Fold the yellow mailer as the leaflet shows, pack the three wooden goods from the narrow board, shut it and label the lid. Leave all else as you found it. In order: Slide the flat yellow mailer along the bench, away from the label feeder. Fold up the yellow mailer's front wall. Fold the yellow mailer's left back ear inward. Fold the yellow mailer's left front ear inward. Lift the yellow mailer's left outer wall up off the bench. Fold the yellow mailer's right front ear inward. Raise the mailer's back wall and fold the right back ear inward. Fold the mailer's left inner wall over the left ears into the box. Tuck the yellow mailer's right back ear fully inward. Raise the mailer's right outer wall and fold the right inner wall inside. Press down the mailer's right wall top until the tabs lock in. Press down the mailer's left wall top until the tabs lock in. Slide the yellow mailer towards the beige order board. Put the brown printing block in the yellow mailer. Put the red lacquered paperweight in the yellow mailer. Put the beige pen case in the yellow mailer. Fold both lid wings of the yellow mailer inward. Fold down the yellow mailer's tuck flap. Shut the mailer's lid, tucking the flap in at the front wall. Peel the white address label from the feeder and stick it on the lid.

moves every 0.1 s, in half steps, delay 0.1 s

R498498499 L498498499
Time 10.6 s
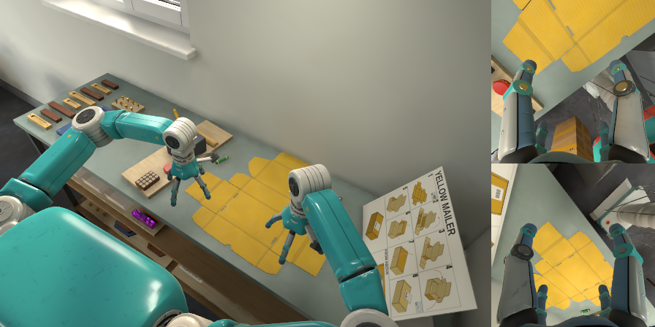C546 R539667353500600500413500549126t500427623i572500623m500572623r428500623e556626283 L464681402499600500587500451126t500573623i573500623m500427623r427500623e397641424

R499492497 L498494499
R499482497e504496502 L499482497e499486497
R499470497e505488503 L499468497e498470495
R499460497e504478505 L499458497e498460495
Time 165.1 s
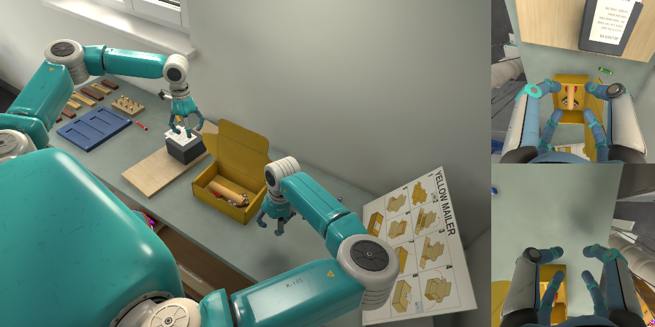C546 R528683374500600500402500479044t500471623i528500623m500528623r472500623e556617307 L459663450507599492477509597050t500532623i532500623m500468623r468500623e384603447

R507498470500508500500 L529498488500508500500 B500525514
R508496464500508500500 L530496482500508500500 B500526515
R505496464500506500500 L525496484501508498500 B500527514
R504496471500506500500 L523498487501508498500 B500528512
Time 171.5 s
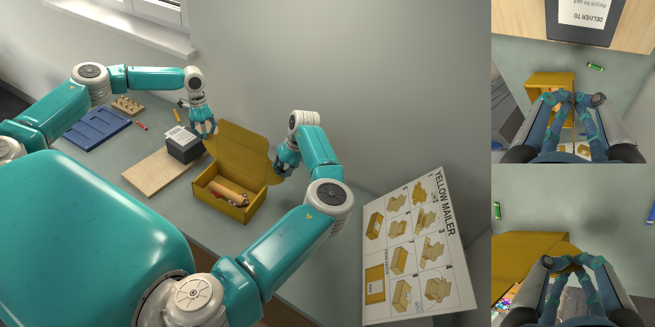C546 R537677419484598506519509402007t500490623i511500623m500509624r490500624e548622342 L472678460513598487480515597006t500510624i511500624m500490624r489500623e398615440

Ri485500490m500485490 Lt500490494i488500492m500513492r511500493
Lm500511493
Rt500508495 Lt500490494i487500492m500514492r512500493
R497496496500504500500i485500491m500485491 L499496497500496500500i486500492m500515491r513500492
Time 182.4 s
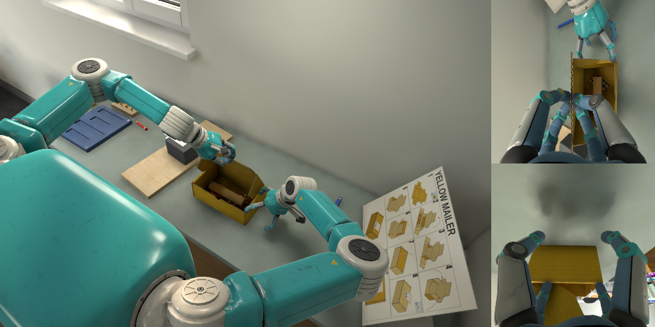C546 R524704400460587528409466475109t500440623i559500623m500563622r440500622e562635317 L495660413559578521514516402004t500506623i511500621m500489621r495500624e401611439

Rm500494501r501500501 Lm499511494
L498498499i491499495m499511494
Rm500493501 L494508490507500495500i491499495m499511494
Rr502500501 L486518479516498491500i492499495m499511494
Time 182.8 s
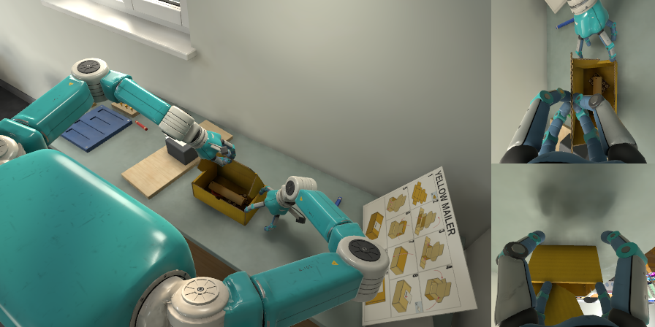C546 R524704400460587528409466475109t500440623i559500623m500563622r439500623e562635317 L495660413559578521514516402004t500506623i511500621m500489621r495500624e401611439

Rm500492501 L479530466524498485500t500489494i490499495m499513493r518500489
Rm500492502 L476538460528500481500t500488493i488499493m499514492r520500487e516556495
Rm500491502 L477544458531500480500t500486491i486499492m499516490r522500485e518590492
L478548461531500480500i486499492m499516490e516614483
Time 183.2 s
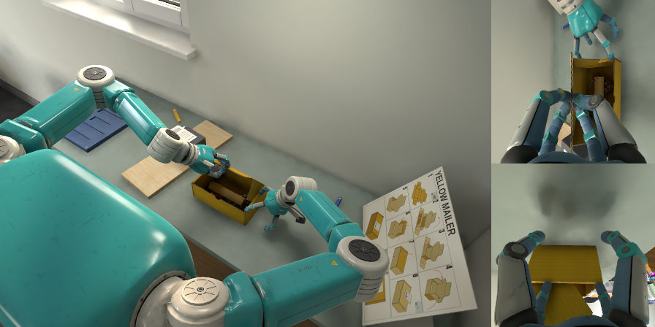C546 R524704400460587528409466475109t500440623i559500623m500562622r439500623e562635317 L491665407566567533517530406004t500506623i511500621m500489621r495500624e403618438

Rm500490502r503500502 L479552464531500480500t500487492i487499493m499516491e511618474
L479554466531500480500i487499493m499516491e503618468
Rm500489502 L484546471527500483500i487499493m499516491e496602469
L489534478524500485500i487499492m499516490e491582470
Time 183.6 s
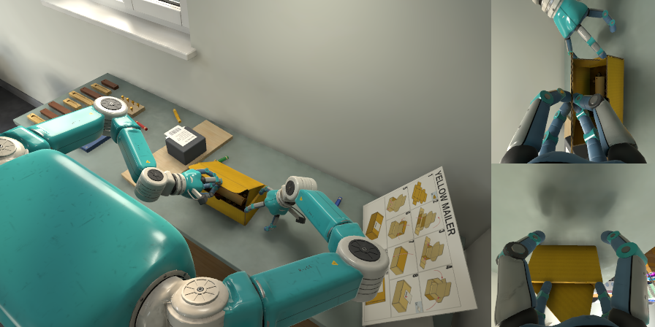C546 R524704400460587528409466475109t500440623i559500623m500562623r439500623e562635317 L486676399575547547523548415003t500506623i511500621m500489621r495500624e405642434

Rm500489502r504500501 L497514494525500484500i487499492m499516490e489558478
Rm500488502 L505496507528500481500i487499492m499516490e488540484
L514484521533500481500t500488493i488499494m499514492r520500487e487528491
Rm500487502r505500500 L520480531534500479500t500487492i486499492m499515491r522500485
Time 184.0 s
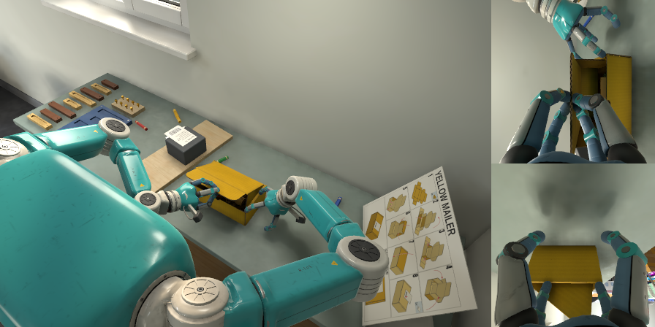C546 R524704400459587527410466475108t500440623i559500623m500562623r439500624e562635317 L485679397580527554530560425003t500506623i511500621m500489621r494500624e403655429

L525480538534500479500i485499492m499516491
Rr506500500 L528482545534500479500i485499491m499516490
Rm500486502 L527492539534502479500i485499491m499516490e507488504
Rr506500501 L523504533535502480500i485499491m499516490e510496498
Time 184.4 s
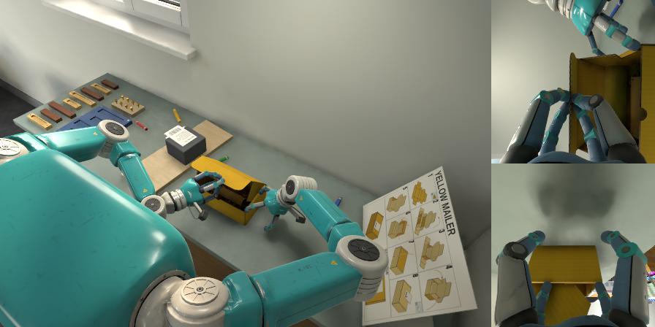C546 R524704400459587527410466475108t500440623i559500623m500562623r439500623e562635318 L489675403582505557539569439003t500505623i512500622m500489622r494500624e402656429

Rr506500501 L519512524535504480500i486499491m499516490e511506492
Rm500486502 L516518517534504479500i486499491m499515490e511512488
Rm500485502r507500501 L513520514533504481500i486499492m499515491e516516483
L512522511534504482500i486499492m499515491e515518481
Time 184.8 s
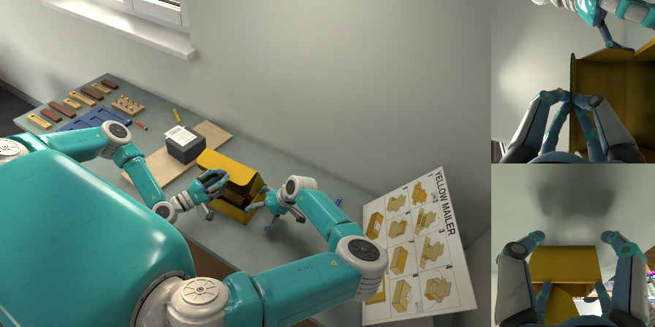C546 R524704400459587527410466475108t500440623i559500623m500561623r439500623e562635318 L493676409581475552550576458003t500506623i511500621m500489621r494500624e404657428

Rm500485502 L510524510528504485500i486499492m499515491e515518481
Rm500485502 L509522509520502488500i486499492m499515491
L506514506510502494500i487499492m499515491
Rm500484502 L505506503i487499492m499515491
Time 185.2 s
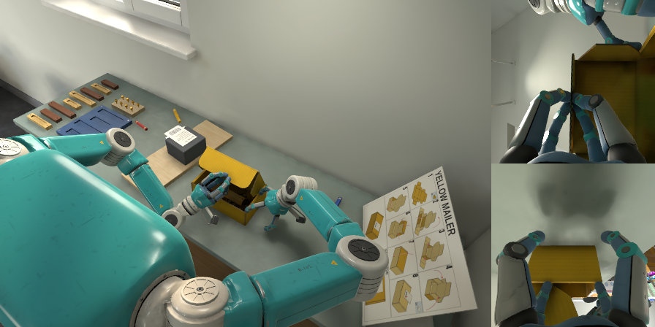C546 R524704400459587527410466475107t500440623i559500623m500561623r440500623e562635318 L494680410578455543559576473003t500506623i511500621m500489621r495500624e407661424

Rr507500502 Li487499493m499515491
Li487499493m499515491
Rm500484502 L506500501500500500500t500489494i490499494m499513493r518500489
L504500502t500496498i496500498m500505498r507500497
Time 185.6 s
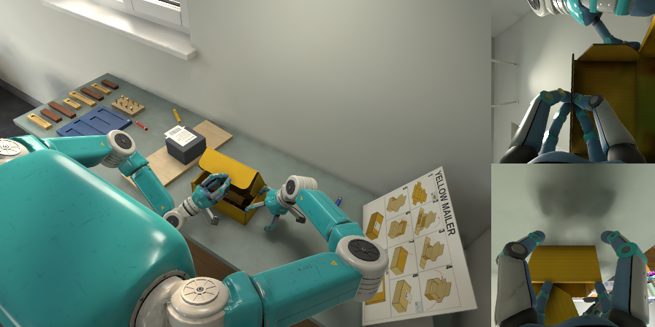C546 R524704400459587527410466475107t500440623i559500623m500561623r440500623e562635317 L494681410578454542559576474003t500506623i511500621m500489621r495500624e407662423

L498502499499500502500t500501500i501500500m500499500r499500500
Rm500483502 L485506490495500504500t500502500i502500500m500498500r498500500
L475508480491502509500t500503499i503500499m500497499r497500499
L473488470477504522500t500503499i504500499m500496499r497500499e478480524
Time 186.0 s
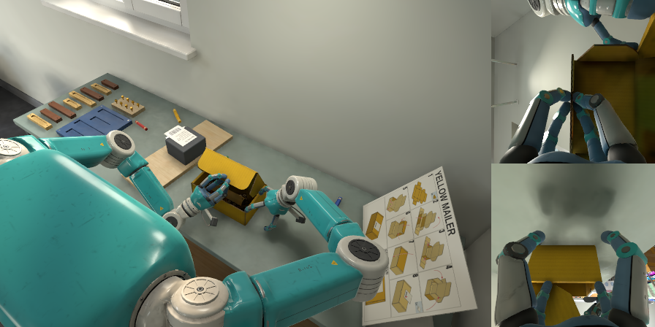C546 R524704400459587527410466475107t500440623i559500623m500561623r440500623e562635317 L492682409578455543559576473007t500508623i512500622m500487622r492500624e406662423

L476462464462506537500t500512500i513500501m500487501r486500499e474454540
L485442465456506545500t500520500i524500501m500478501r478500499e480442542
Rm500482502 L491436470455504546500t500526501i532500501m500473502r472500500e490440536
L498432483455496546500t500528500i530500501m500471501r471500500e506438528
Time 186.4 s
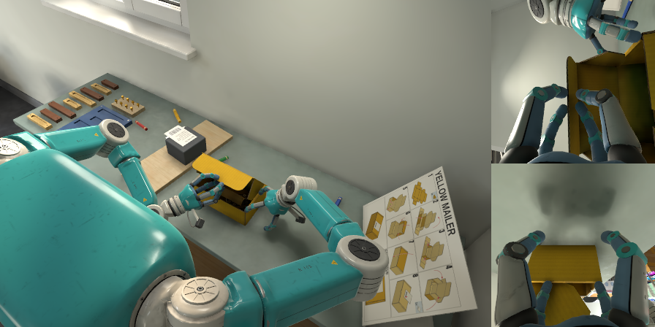C546 R524704400459587527410466475107t500440623i559500623m500561623r440500623e562635318 L488676402587486547539579452029t500519623i524500622m500477622r482500623e401655430

L502430496457490547500t500524500i523500500m500476500r474500500e519434519
L505432507457484547500i511500500m500486500e527432512
Rr507500501 L509440514459482548500i502500500m500496500e535436503
L516450522459478548500i498500500e538444497
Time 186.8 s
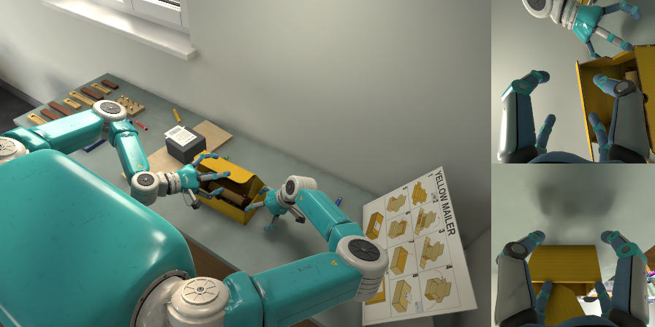C546 R524704400459587527410466475107t500440623i559500623m500561623r440500623e562635318 L488662401581531549516569430087t500549623i554500623m500448623r452500624e404640435

Rm500481502 L523462533457474547500t500501500m500501500e539454491
L526470541456472545500e535460489
L527476544457472543500
Rm500481501 L530488545458472541500
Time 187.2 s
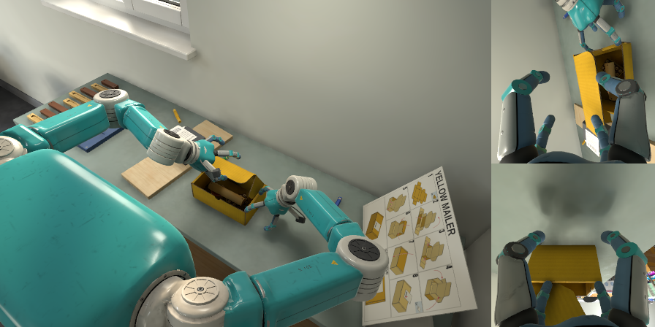C546 R524704400459587527410465475107t500440623i559500623m500561623r440500623e562635318 L492654408554571546510549413090t500551623i552500623m500448624r448500623e412629433

L530502545459470539500e538460479
L526510541464474533500e536464479
L521510534472478523500e532480478
Rm500480501 L510508519484488512500
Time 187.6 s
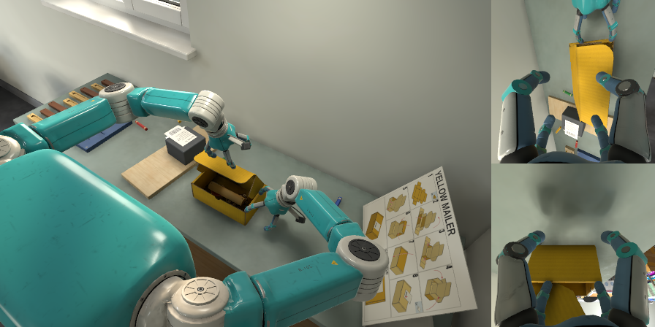C546 R524704400459587527410465475107t500440623i559500623m500561623r440500623e562635318 L497654417522593529518525405090t500551623i552500623m500448624r448500623e421622428

hold
L499500502500500500500
hold
hold
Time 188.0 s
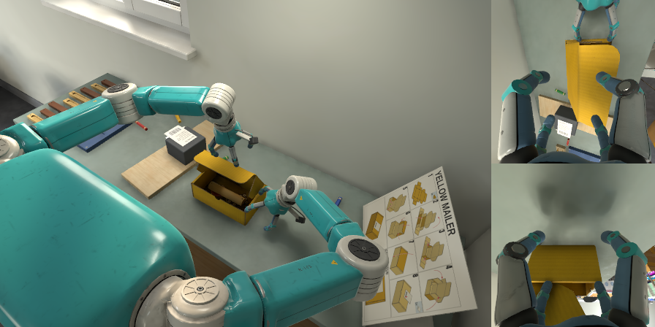C546 R524704400459587527410465475107t500440623i559500623m500560623r440500623e562635318 L498656419515596523522520404090t500551623i552500623m500448624r448500623e423621427

Rm500480501 L498512499
L497526496499498502500
Rr507500500 L497540494497498501500
L496550491497500501500
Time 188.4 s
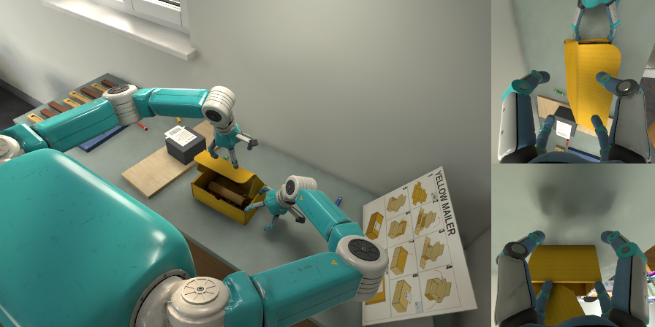C546 R524704400459587527410465475107t500440623i559500623m500560623r440500623e562635318 L498659418514596523522520405090t500551623i552500623m500448624r448500623e423623427

Rm500479501 L493554487494500503500
Rr506500501 L491554486490500506500
Rr505500501 L494556490487500507500
L497556496486500509500
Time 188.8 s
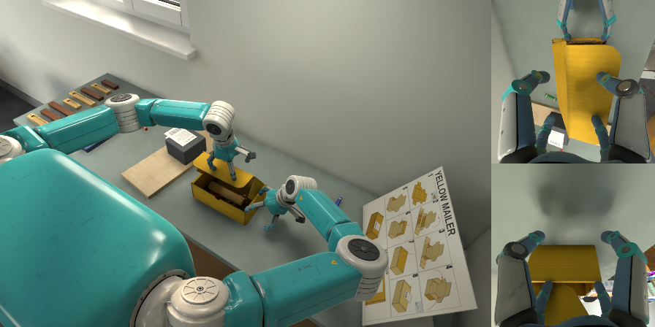C546 R523704400459587527410465474106t500440623i559500623m500560623r442500623e562635318 L496670416512598519522516404090t500551623i552500623m500448624r448500623e422630427

L503556506486500509500r501500500
Rr504500501 L508556515486500509500
Rr504500502 L508546515
L505536512501500498500
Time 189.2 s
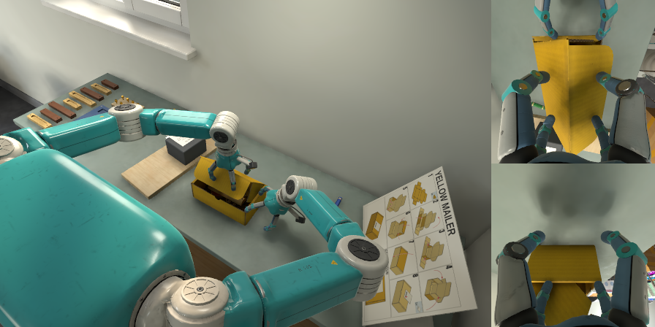C546 R523704400459587527410465475106t500440623i559500623m500560623r442500623e562635318 L496682416505600508522507403090t500552623i552500623m500448624r447500623e423636424

L502520508r502500501
Rr503500501 Lr503500501
Rr503500501
hold
